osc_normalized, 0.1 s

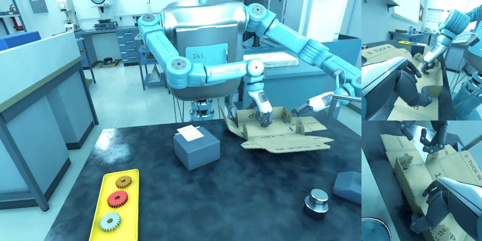R 385 147 16, -31 -10 -94, 89 30 -33, 35, tips 15 11 113, 15 80 114, 6 43 75. L 433 279 67, -67 -39 -63, -47 88 -6, 18, tips 17 -23 107, 17 -70 108, 7 -43 74. Base. Camera 1129 -250 477, -87 9 -48, 15 99 -8

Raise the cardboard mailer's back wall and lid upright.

[0.000, 0.000, 0.000, 0.000, 0.000, 0.000, 0.12, 0.000, 0.000, 0.000, 0.000, 0.009, 0.000, 0.000, 0.000, 0.000, 0.027, 0.011, -0.001, -0.021, 0.030, 0.107, 0.62, 0.000, 0.000, 0.000, 0.000, 0.000, 0.000, 0.000, 0.000, 0.000, 0.000, 0.000, 0.000]
